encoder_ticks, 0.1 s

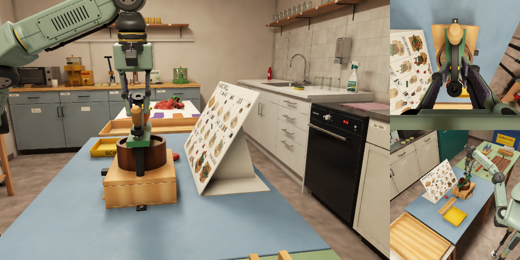R joints 68 118 -86 50 -60 112 87, 697 -349 234, 1 15 -99, -99 12 0, 27. Torso joints 596. Base. Camera 661 -1011 337, 25 94 -25, 96 -27 -1
2821,3394,1074,2617,1361,3320,3041,27,596,0,0,2048

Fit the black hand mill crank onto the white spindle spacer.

2817,3378,1080,2590,1382,3334,3041,27,596,0,0,2048
